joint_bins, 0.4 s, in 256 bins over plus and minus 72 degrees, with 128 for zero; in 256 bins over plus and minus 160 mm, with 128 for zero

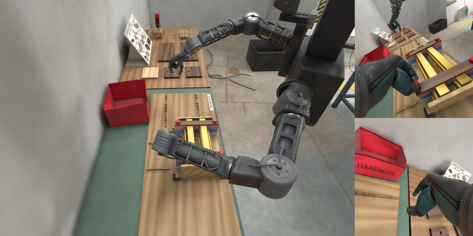R joints 103 14 -108 73 74 -58 62, 679 -4 969, 0 0 -100, 100 10 0, 21, tips 15 22 124, 15 72 125, 6 44 74, -10 40 66. L joints 102 97 -105 97 126 -77 -61, 395 486 939, -15 -10 -98, -51 86 -1, 13, tips 14 -33 124, 23 -60 126, 6 -61 125, -10 -43 56. Torso joints 282. Base. Camera 117 981 1698, 35 -62 -70, -88 -48 -1

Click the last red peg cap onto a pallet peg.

128 128 128 128 128 128 128 55 128 128 128 128 128 128 128 128 128 128 128 128 128 128 128 128 128 127 127 0 128 128 128 128 128 128 128 128 128 128 128 128 128 128 128 128
